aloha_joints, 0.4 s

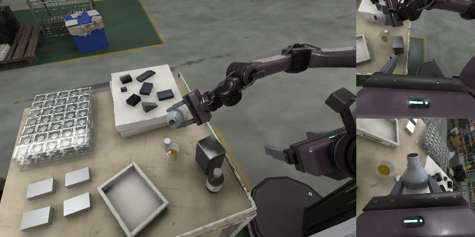R joints 75 -3 -71 63 -39 -45 -144, 684 187 154, 74 35 -58, 67 -28 69, 58. L joints 70 111 -27 134 -67 48 -81, 351 273 326, 40 -53 -75, -73 -68 10, 93. Torso joints 683. Camera 461 596 683, 30 -58 -75, -89 -45 -1
[1.224, 1.932, -0.466, 2.332, -1.175, 0.841, -1.406, 0.84, 1.310, -0.046, -1.241, 1.104, -0.681, -0.786, -2.514, 0.53, 0.683]

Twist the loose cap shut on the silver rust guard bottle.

[1.001, 1.883, -0.248, 2.361, -1.227, 0.778, -1.351, 0.43, 1.276, 0.154, -1.228, 1.274, -0.504, -0.592, -2.552, 0.44, 0.683]
